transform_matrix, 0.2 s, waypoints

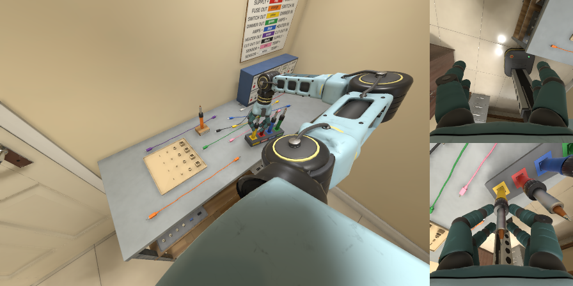R 258 -597 134, -6 8 -99, -85 -52 1, 21, tips 18 -18 131, 19 18 131, -19 18 131, -19 -17 131. L 390 269 328, 0 0 -100, 0 -100 0, 112, tips 19 66 131, 19 -66 131, -19 -66 131, -19 66 131. Base. Head -52 50. Camera 100 -62 619, 40 -51 -76, -78 -62 0
right matrix: 0.519 -0.853 -0.058 0.258 -0.849 -0.522 0.084 -0.597 -0.102 0.006 -0.995 0.134; gripper: 0.021; thumb: 0.018 -0.018 0.131; index: 0.019 0.018 0.131; middle: -0.019 0.018 0.131; ring: -0.019 -0.017 0.131
left matrix: 1.000 0.001 -0.002 0.390 0.001 -1.000 0.000 0.269 -0.002 0.000 -1.000 0.328; gripper: 0.112; thumb: 0.019 0.066 0.131; index: 0.019 -0.066 0.131; middle: -0.019 -0.066 0.131; ring: -0.019 0.066 0.131
base: 0.000 0.000 0.000
head: -0.901 0.864

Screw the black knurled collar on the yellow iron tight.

right matrix: 0.419 -0.907 -0.049 0.260 -0.902 -0.422 0.091 -0.597 -0.103 0.006 -0.995 0.134; gripper: 0.003; thumb: 0.018 -0.003 0.125; index: 0.019 -0.007 0.120; middle: -0.019 -0.005 0.120; ring: -0.019 0.006 0.120
left matrix: 1.000 0.001 -0.003 0.391 0.001 -1.000 0.000 0.269 -0.003 0.000 -1.000 0.328
head: -0.899 0.865
